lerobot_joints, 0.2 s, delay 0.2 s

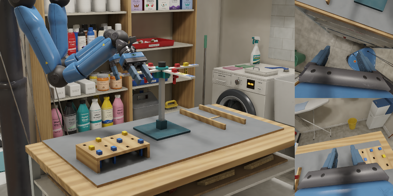R joints 1 17 111 -34 -87 -146, 614 -353 299, 54 -57 -62, -73 -68 0, 42. L joints 4 -8 135 11 -105 143, 422 196 197, 36 -16 -92, -60 -80 -9, 84. Torso joints 824. Base. Camera 843 -1802 612, -14 96 -26, 99 15 0
{"right_j1.pos": 1.4, "right_j2.pos": 16.8, "right_j3.pos": 111.0, "right_j4.pos": -34.1, "right_j5.pos": -86.7, "right_j6.pos": -145.5, "right_grip.pos": 45, "left_j1.pos": 3.7, "left_j2.pos": -8.3, "left_j3.pos": 134.5, "left_j4.pos": 11.1, "left_j5.pos": -105.4, "left_j6.pos": 143.3, "left_grip.pos": 90, "t1.pos": 824.5, "forward.pos": 0.0, "left.pos": 0.0, "turn_left.pos": 0.0}

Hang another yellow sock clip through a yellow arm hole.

{"right_j1.pos": 12.3, "right_j2.pos": 6.2, "right_j3.pos": 114.9, "right_j4.pos": -27.4, "right_j5.pos": -76.2, "right_j6.pos": -149.9, "right_grip.pos": 45, "left_j1.pos": 3.7, "left_j2.pos": -8.3, "left_j3.pos": 134.5, "left_j4.pos": 11.0, "left_j5.pos": -105.4, "left_j6.pos": 143.3, "left_grip.pos": 90, "t1.pos": 824.5, "forward.pos": 0.0, "left.pos": 0.3, "turn_left.pos": 0.0}
